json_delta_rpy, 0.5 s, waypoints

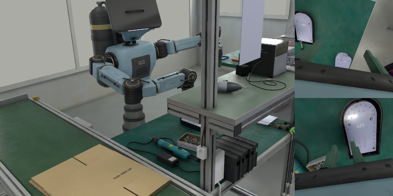R 443 22 83, 1 0 -100, 0 100 0, 33. L 385 311 261, 0 0 -100, 0 100 0, 110. Camera 1454 -1143 772, -70 61 -36, 67 74 -5

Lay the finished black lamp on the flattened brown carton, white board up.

{"right": {"position": {"x": 5.3, "y": 2.1, "z": -48.1}, "rotation": {"roll": 0.0, "pitch": -0.1, "yaw": 0.0}}, "left": {"position": {"x": 0.0, "y": -0.1, "z": 0.1}}}
